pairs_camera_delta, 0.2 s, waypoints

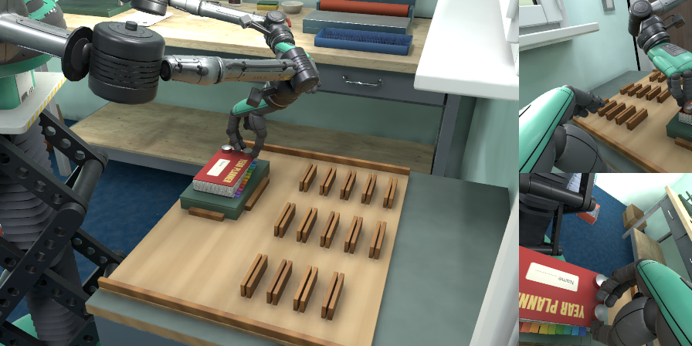R -25 -52 1044, -3 84 54, -77 -36 52, 24, tips 15 27 124, 24 66 125, 6 67 125, -10 40 66, -21 39 59. L 67 -192 1177, -10 99 -12, -58 4 81, 96, tips 15 12 123, 21 -106 124, 4 -106 125, -13 -107 122, -28 -104 102. Base. Camera 580, 0 -86 -52

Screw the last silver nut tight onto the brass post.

R: position x=+1 y=+1 z=+1 rotation rx=-0.4 ry=-15.8 rz=-10.1 grip=-1 thumb thumb_x=+0 thumb_y=+0 thumb_z=+0 index index_x=+0 index_y=+0 index_z=+0 middle middle_x=+0 middle_y=-1 middle_z=+0 ring ring_x=+0 ring_y=+0 ring_z=+0 little little_x=+0 little_y=+0 little_z=+0 | L: position x=+0 y=+0 z=+0
